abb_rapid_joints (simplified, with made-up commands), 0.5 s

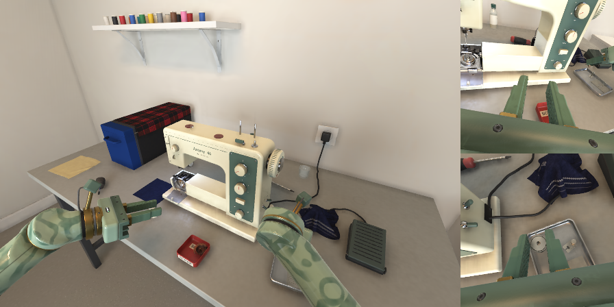R joints 51 -5 -48 85 25 -111 -87, 612 0 83, 68 -12 -72, -19 -98 -2, 23. L joints -6 49 17 115 -91 42 -58, 509 348 157, 79 -56 -24, -58 -82 3, 27. Torso joints 251. Base. Head 19 29. Camera 190 29 551, 83 28 -49, 32 -95 0
T_ROB_R: MoveAbsJ [50.7,-5.1,-48.5,85.2,25.0,-111.2,-86.5], v10, fine, tool0;
T_ROB_R: g_MoveTo 22.9;
T_ROB_L: MoveAbsJ [-6.4,49.3,17.0,114.8,-90.7,42.4,-58.1], v10, fine, tool0;
T_ROB_L: g_MoveTo 27.0;
Set_torso [250.6];
Set_base [0.0,0.0,0.0];
Set_head [18.5,29.5];

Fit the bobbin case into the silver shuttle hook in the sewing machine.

T_ROB_R: MoveAbsJ [51.9,-1.1,-42.8,97.0,41.1,-106.5,-98.4], v150, fine, tool0;
T_ROB_R: g_MoveTo 19.2;
T_ROB_L: MoveAbsJ [-3.9,37.7,14.2,113.0,-77.9,47.8,-65.6], v150, fine, tool0;
